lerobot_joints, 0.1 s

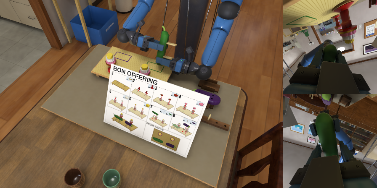R joints 5 -9 84 89 -95 45, 354 -16 938, 0 100 1, -86 1 -50, 62. L joints -2 0 64 91 -88 34, 386 -17 882, 0 -100 0, 86 0 51, 45. Torso joints 755. Base. Camera 1095 247 1595, -53 -29 -80, -44 90 -3
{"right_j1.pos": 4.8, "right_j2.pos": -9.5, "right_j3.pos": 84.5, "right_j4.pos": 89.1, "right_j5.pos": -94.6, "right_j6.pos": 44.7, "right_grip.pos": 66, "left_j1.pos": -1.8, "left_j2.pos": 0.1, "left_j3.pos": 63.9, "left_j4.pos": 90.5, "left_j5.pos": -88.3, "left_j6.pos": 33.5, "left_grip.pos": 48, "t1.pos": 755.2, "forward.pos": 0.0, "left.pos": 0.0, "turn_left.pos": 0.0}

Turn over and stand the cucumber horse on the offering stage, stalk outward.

{"right_j1.pos": 4.8, "right_j2.pos": -9.4, "right_j3.pos": 84.5, "right_j4.pos": 89.1, "right_j5.pos": -94.6, "right_j6.pos": 44.8, "right_grip.pos": 29, "left_j1.pos": -1.8, "left_j2.pos": 0.1, "left_j3.pos": 63.9, "left_j4.pos": 90.5, "left_j5.pos": -88.4, "left_j6.pos": 33.6, "left_grip.pos": 38, "t1.pos": 755.3, "forward.pos": 0.0, "left.pos": 0.0, "turn_left.pos": 0.0}
